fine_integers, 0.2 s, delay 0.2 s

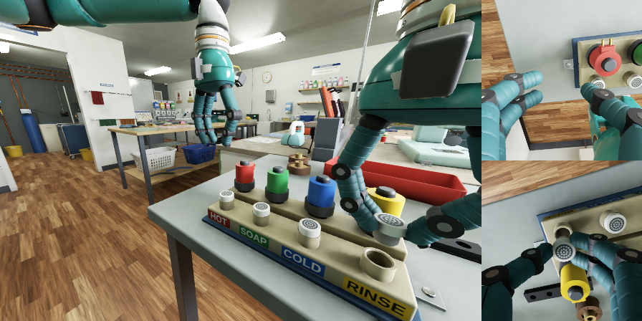R 363 64 93, 1 0 -100, 2 100 0, 16, tips 0 -17 145, 12 16 146, -12 17 146. L 358 337 142, 0 -1 -100, 3 -100 1, 40, tips 0 29 146, 12 -28 147, -12 -28 147. Base. Camera 172 68 187, 66 70 -28, 73 -68 0
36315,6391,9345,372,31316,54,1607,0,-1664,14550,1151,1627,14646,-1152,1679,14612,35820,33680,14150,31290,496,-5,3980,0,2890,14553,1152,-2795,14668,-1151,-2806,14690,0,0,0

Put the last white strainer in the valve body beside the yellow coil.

36230,6435,7331,385,31316,63,128,0,-1011,14317,1152,1055,14492,-1151,1206,14514,35810,33652,14143,31290,493,-5,4000,0,2869,14581,1152,-2757,14643,-1151,-2812,14701,3,-15,0
